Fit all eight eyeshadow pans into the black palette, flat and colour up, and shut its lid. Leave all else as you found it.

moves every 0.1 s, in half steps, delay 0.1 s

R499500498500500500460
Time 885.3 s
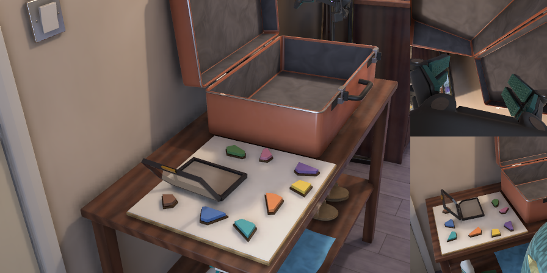C529 R577603615478556580408462501112e693581629

R502502484497498499460
R504506459492492497460
R504514430487488495463
R503524407482484495500
R498532396480480494500
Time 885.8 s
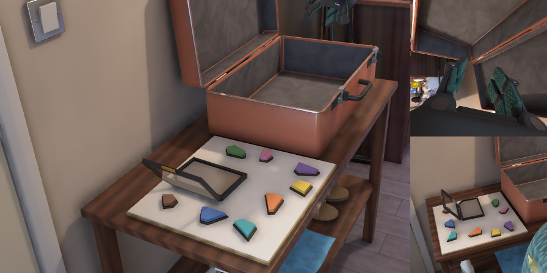C529 R578605604474562574407464498055e693579628

R494536391479480492500
R492540392478480490500
R488542392479480487500
R485544395479478487500
R483544396479478487500
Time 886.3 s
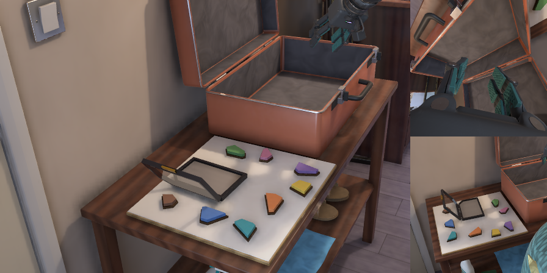C529 R576617574468578555405472485055e681565624

R481548397479480487500
R479548398479480487500e431468482
R477550399479478487500
R476552401481478486500
R475554402480480485500
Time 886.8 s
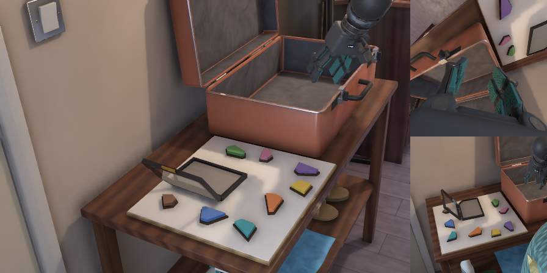C529 R570630547470589535406479472055e662555618

R470554402482480484500
R467556405482478484500e402492471
R468558407482478484500e398502472
R465560410484480483500e395508470
R462564414486480482500
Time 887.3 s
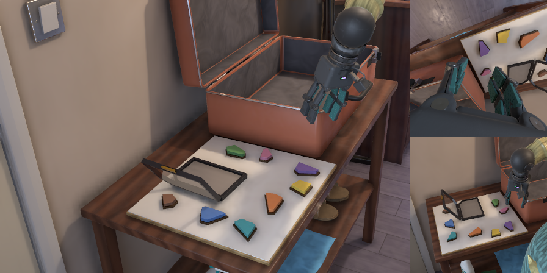C529 R562645523480597517410489458055e635551609

R458568418486478482500
R454570424486480482500
R450572441486480482500
R446574462488480483500e417560486
R457566486490484487500
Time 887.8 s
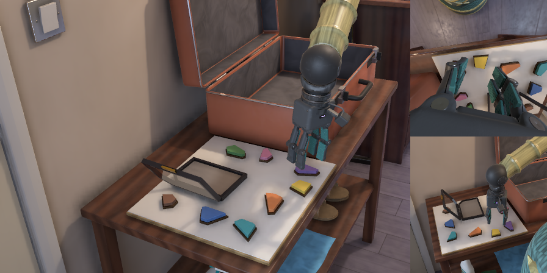C529 R550663505495600504418498443055e608561600

R473550503493490490500
R488528507496494495500
R495512504
hold
hold
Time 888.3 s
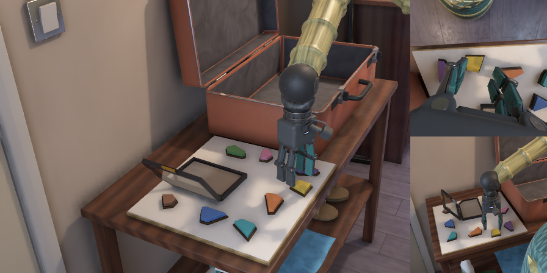C529 R546671506500600500421500438055e604567601

hold
R515514504500500500497
R528530510
R523530507
R508520503502500499500
R502516499
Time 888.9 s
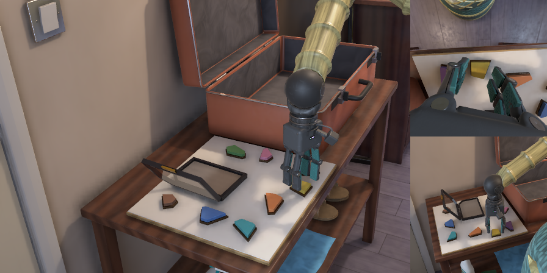C529 R550675508500600500421500438052e604569602

R499514498
R500510500
hold
hold
R500498500500500500481
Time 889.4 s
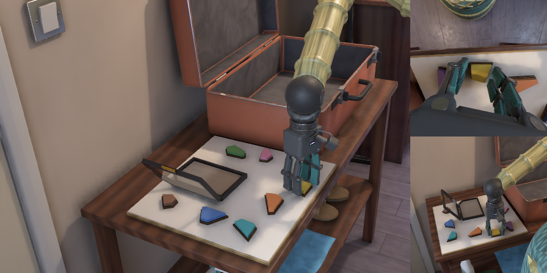C529 R550678508501600501421501439052e603570602

hold
hold
hold
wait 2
R499490498
R499478498500498500500
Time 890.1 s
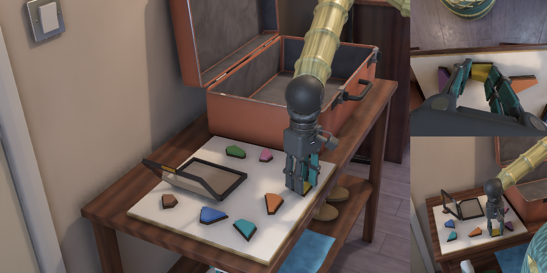C529 R550678508501600501421501439038e603569602

R498476501500486500500
R496480502500470500500
R486482504500452500500e504512509
R478482505500440500500e500518511
R473486508500436500500
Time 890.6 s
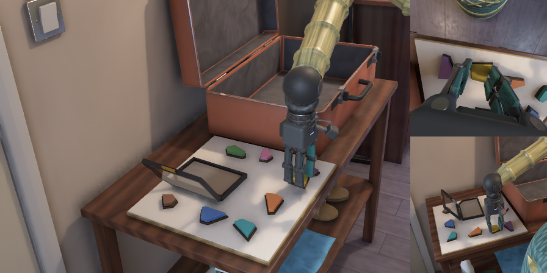C529 R547672508501600500446501416038e605570604

R471488508501434502500
R469490509501432502500
R469492509500434500500
R469496509500434500500e494522507
R469496509501434502500e493522505
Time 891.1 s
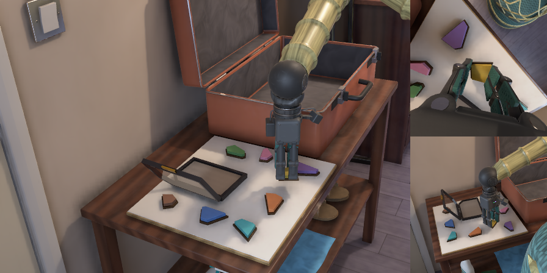C529 R540670511500600500498500400038e604573604

R469496509501434502500e493520503
R468496507500432500500e490520502
R469498509502432499500e490520502
R469498509501434502500
R469498509501434502500
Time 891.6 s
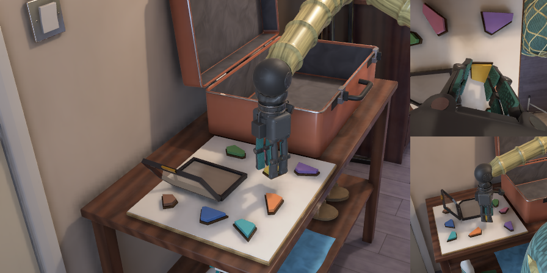C529 R531669513500600500562500422038e601580605

R469498509500434500500
R469500509500434500500
R469500509501434502500
R469500509501434502500e488522499
R468500507500432500500e487524499
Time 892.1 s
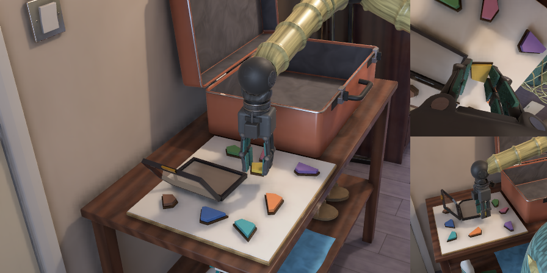C529 R523669516500600499594500466038e599583605

R469502509502432499500e485520496
R469502509501434502500
R469504509501434502500
R469502509500434500500
R469504509502434499500
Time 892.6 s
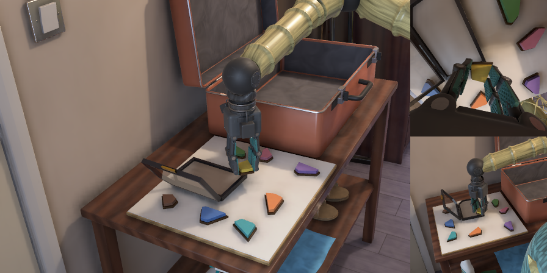C529 R515669518500600499596500528038e596588604

R471506508502434499500
R473510508500436500500
R475512507501442502500e488524497
R485512505501456502500
R492510501500470500500
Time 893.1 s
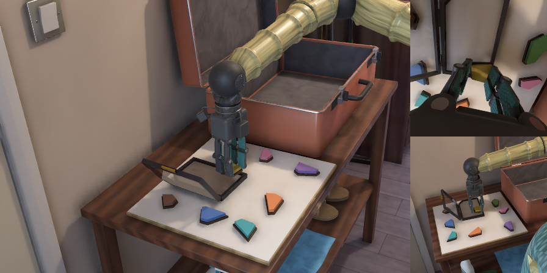C529 R507672521501600500563500577038e592594603

R497504499500484500500
hold
hold
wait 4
R500502500
R502506499
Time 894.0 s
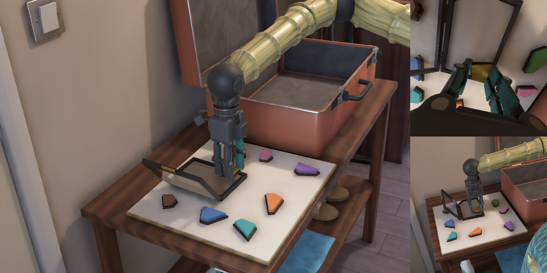C529 R507673521501600500558500582038e591595603

R502510499
R502510499
R502510499
R502512499
R503510501
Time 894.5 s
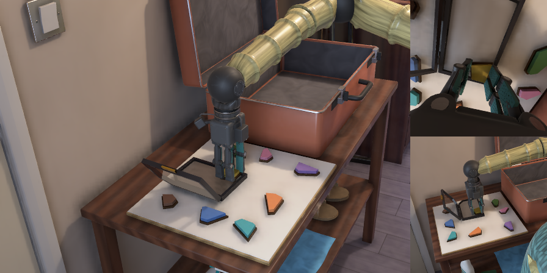C529 R507675521501600500558500582038e591596603

R503508501
R503504501
R502504499
hold
R500500500
hold
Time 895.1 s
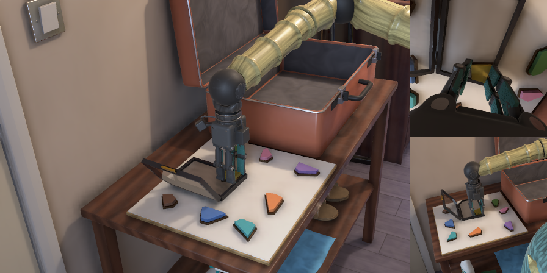C529 R507677521501600500558500582038e591596603

hold
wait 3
R500500500500500500510
R500500500500500500505
hold
hold
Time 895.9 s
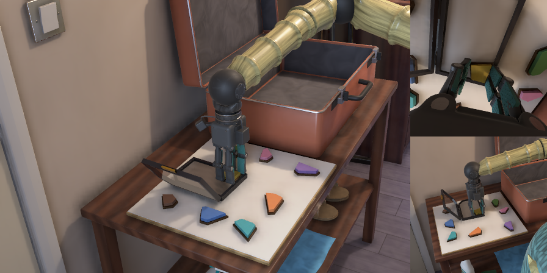C529 R507677521501600500558500582043e591596603

R499494498
R499484498
R505476502500508500500
R513474510500524500500
R525478522500542500503
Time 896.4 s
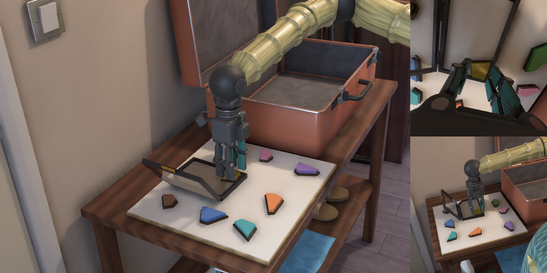C529 R508673521501600500561500579043e592595603

R539482533500556500500
R549488542500566500500
R552494545500570500500
R552498545500570500500
R550502544499568498500e555500535
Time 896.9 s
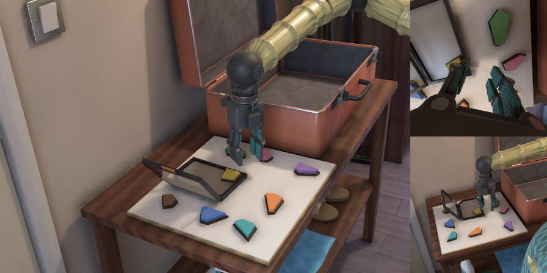C529 R520670531500600500594500534046e604590611

R549506542501566497500e551504532
R546512541501564497500
R538514532500554500500
R523516518500540500500
R510514509502522499500
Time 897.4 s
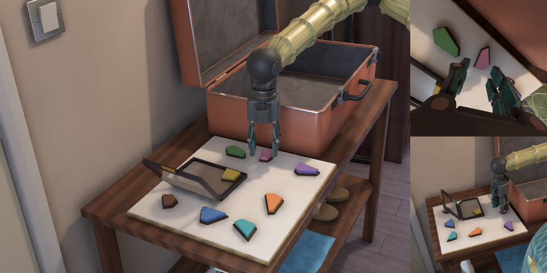C529 R531673541500600500598500478046e618590619

R503508501501508497500
hold
R500498500500500500500
hold
hold
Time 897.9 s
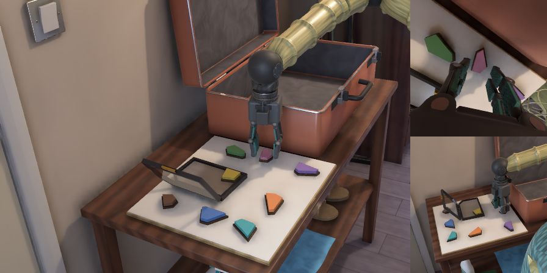C529 R532674542501600500596499472046e619591620

hold
R500510500500500500497
R500518500
R500520500
R499514498
R499508498
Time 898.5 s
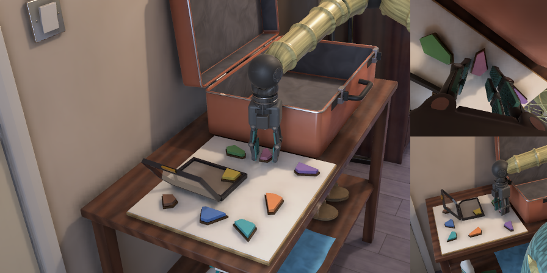C529 R532678542501600500596499472043e618592620

hold
hold
R500500500501500502481
hold
R502498499500500500500
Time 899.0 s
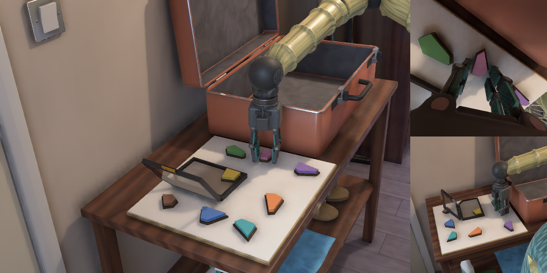C529 R532678542500600500596500472031e618592620

hold
hold
R499500498500500500495
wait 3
R500488500
R497476499500498500500
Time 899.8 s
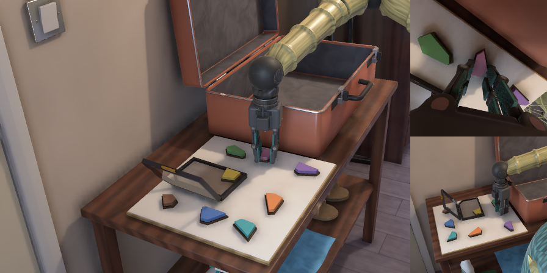C529 R532678542501600500596499472028e618592620

R483468492500484500500
R466466482500468500500
R438470468502452499500e444494468
R414478457502440499500
R402488451500432500500
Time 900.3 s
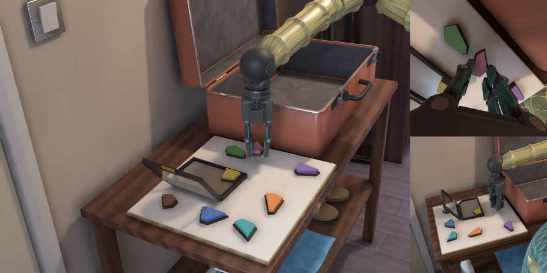C529 R522670537501600500600499499028e607590613

R402492451501432502500
R402496451501432502500
R402502451499432503500
R406510454499434503500
R414514459501440502500e433530442
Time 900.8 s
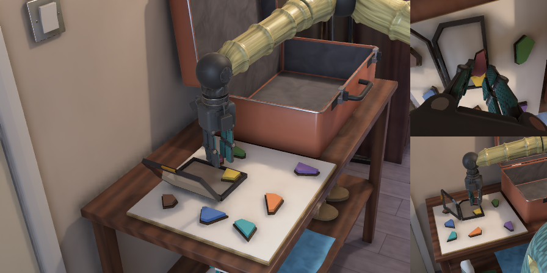C529 R496669525501600500581499559028e586593597

R436516469501454502500
R463520481501470502500
R484512494501484502500
hold
hold
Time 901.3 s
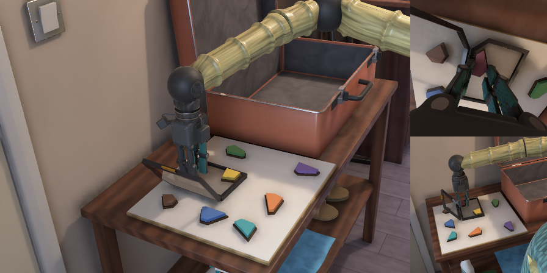C529 R484673519501600501559499581028e578597590

hold
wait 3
R500502500
R502506499
R502510499
R500510500
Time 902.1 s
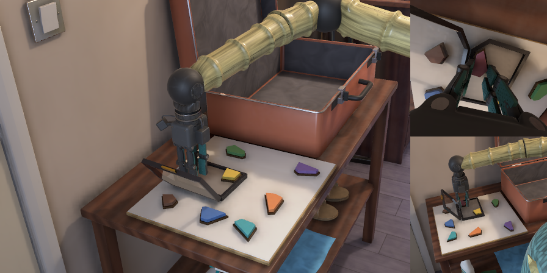C529 R484674519501600501559499581028e578598590

R500510500
R499510498
R497510497
hold
hold
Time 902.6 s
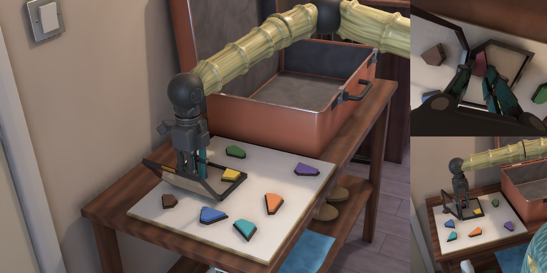C529 R483677519501600501559499581028e577599590

hold
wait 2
R500500500498500501510
R500500500498500501505
R502500499500500500500
hold
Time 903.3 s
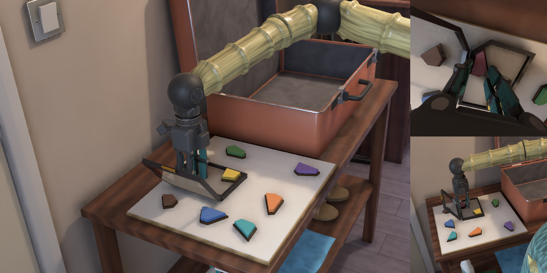C529 R483677519500600500559500581033e578599590

R499496498
R500486500
R506478499500502500500
R524474494500506500500
R545476487500510500516
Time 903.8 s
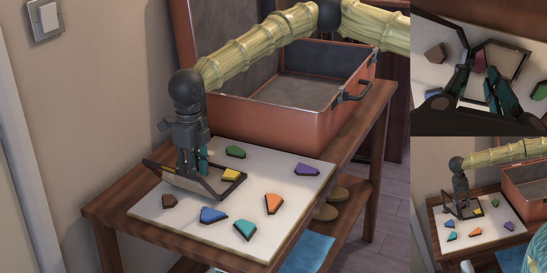C529 R484674519500600500560500580033e578598590

R569480474500516500500
R582484458500520500500
R582490442500522500500
R574496430499522498500
R563498420499522498500
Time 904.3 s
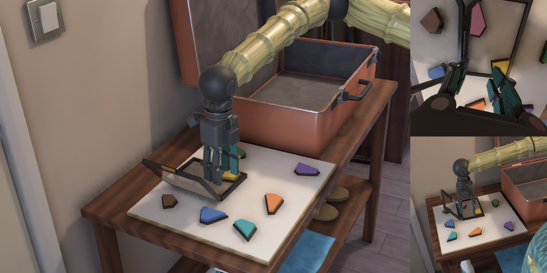C529 R505669506500600501574500568049e584590594

R550500410499522498500e476488469
R536504403499522498500e463494455
R522506401499522498500e455492443
R509510405500520500500e453496438
R500512415500518500500
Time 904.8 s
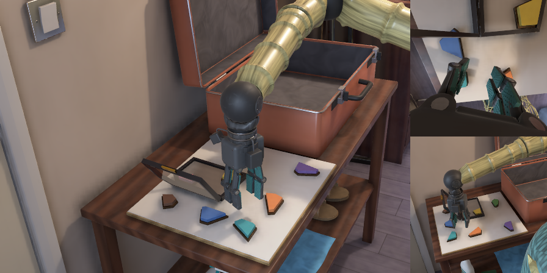C529 R514670484500600501585499553049e577588585

R495516439498514501500
R493514464498508501500
R496508486
R498502496
hold
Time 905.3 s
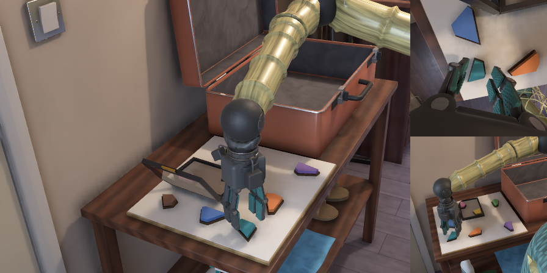C529 R512673472500600501589500545049e569588574

R500500500
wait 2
R502512499500502500497
R502522499
R502522499
R500516500
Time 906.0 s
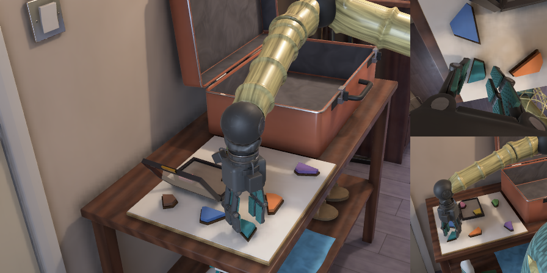C529 R513676472500600501590500544046e568589574

hold
R500502500
R500500500499500498481
hold
R500500500500500500500
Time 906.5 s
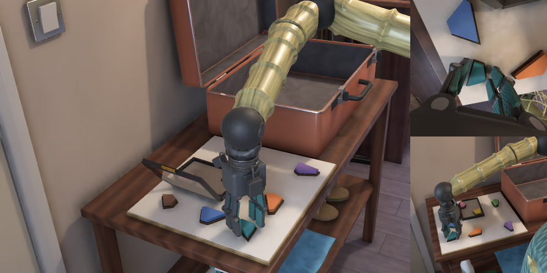C529 R513678472500600500590499544044e568591574

hold
hold
hold
R500488500
R501476502500498500500
R502468514500494500500
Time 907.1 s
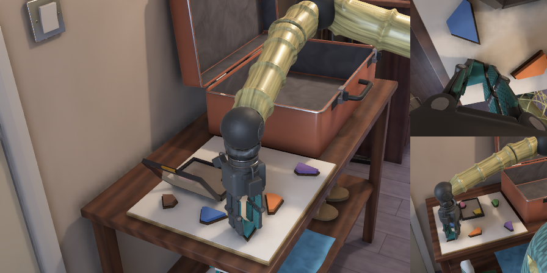C529 R513678472501600500590499544032e568590574

R500466535500488500500
R493470564500480500500
R486476587500474500500
R472484595502472499500
R461492596502472499500
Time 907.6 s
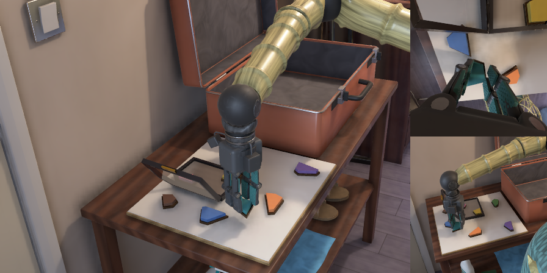C529 R511670485500600500582500557032e576588583

R452498591502472499500
R445502585500474500500e517524530
R439508575500474500500e505530517
R438514562503476501500
R452518541503482501500
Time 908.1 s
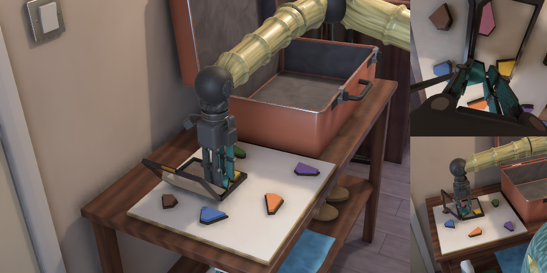C529 R498669509501600499565500576032e581593593

R469518520501488502500
R485510506501494502500
hold
hold
hold
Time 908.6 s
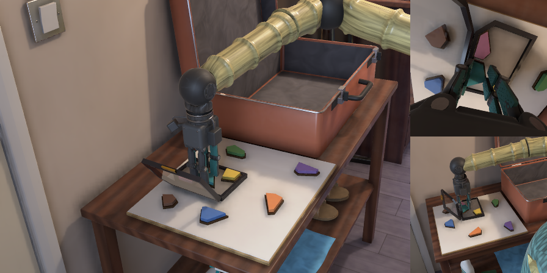C529 R491672515501600500557499582032e580596592

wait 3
R500500500
hold
R500504500
R501508497
R501512497
R502512499
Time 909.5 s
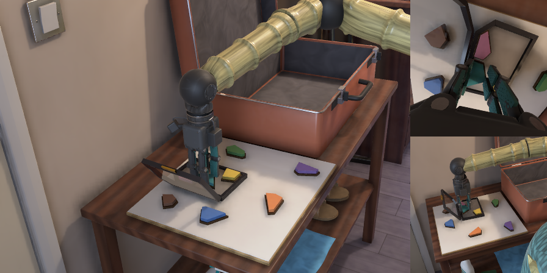C529 R491674515501600500557499582032e580597592

R500512500
R499510498
R498508496
R498504496
R499502498
